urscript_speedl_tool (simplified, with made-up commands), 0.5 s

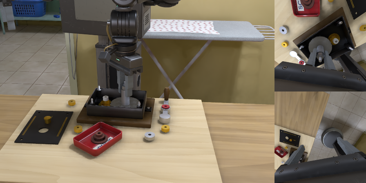R -417 253 1001, 0 100 -1, -48 1 87, 110. L -33 423 848, 0 100 0, -62 0 78, 25. Base. Camera 1390, 0 45 89, 100 -1 0

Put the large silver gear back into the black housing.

right: speedl(in_tool([0.000, 0.000, 0.000, 0.00, 0.00, 0.00]), a=5)
right: rq_move(0)
left: speedl(in_tool([0.001, -0.001, 0.005, 0.00, 0.00, 0.00]), a=5)
left: rq_move(163)
set_base([0.000, 0.000, 0.000])
